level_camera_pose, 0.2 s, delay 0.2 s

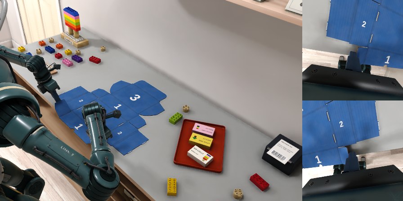R -165 905 906, 7 95 29, 67 17 -72, 0. L -405 906 1166, 29 96 6, 68 -16 -72, 0. Base. Camera 954, 2 61 79, 100 -3 0
R459726476507595529567517428000 L399727541529596506568484428000 B500500500

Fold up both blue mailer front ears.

R452722483501593536565527429000 L405722535536593499566474430000
